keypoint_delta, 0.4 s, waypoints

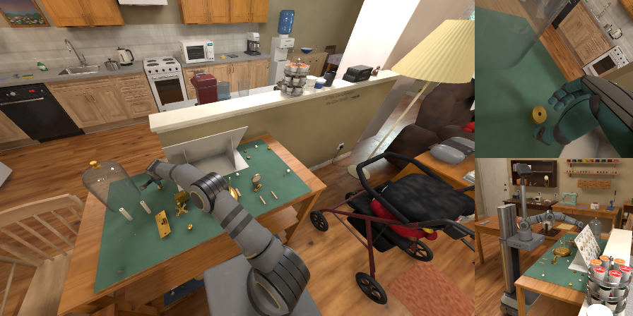R -397 647 501, 0 100 0, -66 0 75, 39, tips 13 13 105, 18 65 105, 3 65 105. Base. Camera 710, 0 68 73, 100 0 0

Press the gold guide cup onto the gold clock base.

R492520506497500503503500497t500501500i500499500m500498500 B500500500
